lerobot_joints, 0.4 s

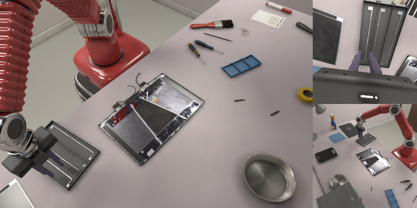R joints 55 30 91 0 59 -63, 365 -489 47, 0 0 -100, -15 99 0, 30. Camera 797 -412 720, -43 39 -82, 74 67 -6
{"j1.pos": 54.8, "j2.pos": 30.1, "j3.pos": 91.0, "j4.pos": -0.2, "j5.pos": 59.1, "j6.pos": -63.4, "grip.pos": 23}

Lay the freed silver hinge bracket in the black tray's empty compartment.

{"j1.pos": 50.0, "j2.pos": 21.8, "j3.pos": 96.6, "j4.pos": -0.2, "j5.pos": 61.8, "j6.pos": -58.7, "grip.pos": 23}
